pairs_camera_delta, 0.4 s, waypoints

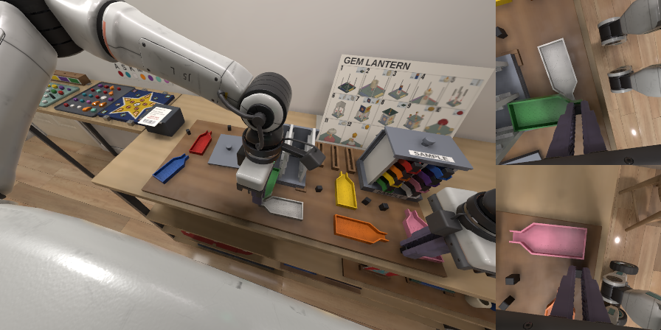R 379 196 385, 7 64 76, -28 75 -60, 11. L 28 81 423, 1 63 77, -39 71 -58, 11. Base. Camera 1262, 0 -63 -78

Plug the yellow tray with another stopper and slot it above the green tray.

R: position x=-4 y=-12 z=-6 rotation rx=+0.0 ry=-0.1 rz=+0.0 grip=-11 | L: position x=+30 y=-39 z=+31 rotation rx=+0.0 ry=-4.1 rz=-4.9 grip=-11 | base forward=+0 left=+0 turn_left=+0.0
